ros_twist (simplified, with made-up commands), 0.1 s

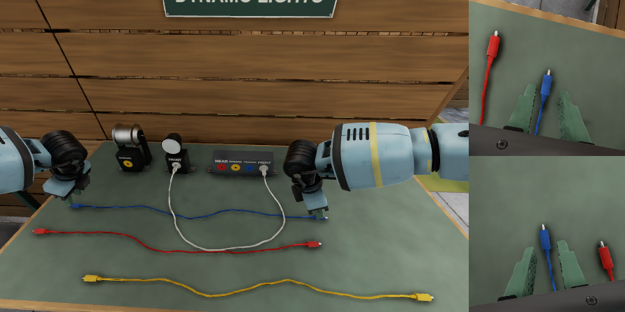R 503 -214 55, 2 -42 -91, -100 -4 -1, 28. L 507 514 55, 1 42 -91, 100 -1 1, 28. Base. Camera 163 5 538, 76 4 -65, 6 -100 0

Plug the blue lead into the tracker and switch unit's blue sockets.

right_twist: {linear: {x: 0.000, y: 0.000, z: 0.000}, angular: {x: 0.00, y: 0.00, z: 0.00}}
right_gripper: {position: 0.028}
left_twist: {linear: {x: 0.000, y: 0.000, z: 0.000}, angular: {x: 0.00, y: 0.00, z: 0.00}}
left_gripper: {position: 0.028}
cmd_vel: {linear: {x: 0.000, y: 0.000}, angular: {z: 0.00}}
